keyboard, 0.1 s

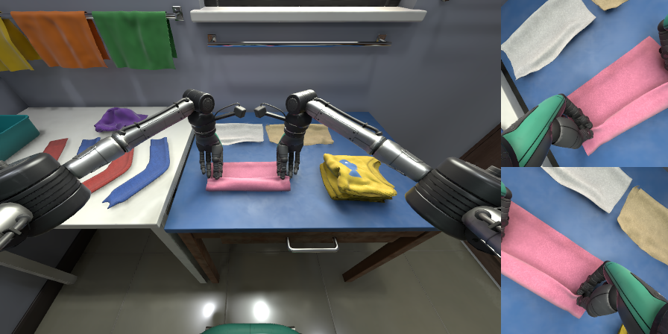R 98 425 372, -7 74 -67, 0 67 74, 0, tips 14 37 125, 21 51 126, 7 50 125, -13 48 122, -28 50 109. L -103 424 372, 6 74 -67, 1 -67 -74, 0, tips 15 -36 126, 22 -51 126, 7 -46 124, -13 -48 121, -28 -50 110. Base. Head 0 33. Camera 1205, 0 72 69, 100 0 0

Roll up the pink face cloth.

R> d1 w1 i4 z15 thumb -1 -16 4 index -1 11 0 middle 0 10 2 ring -1 10 0 little 1 7 0 L> f1 w1 i4 z15 thumb -1 17 3 index 0 -13 1 middle 0 -8 0 ring 0 -10 0 little 0 -9 0
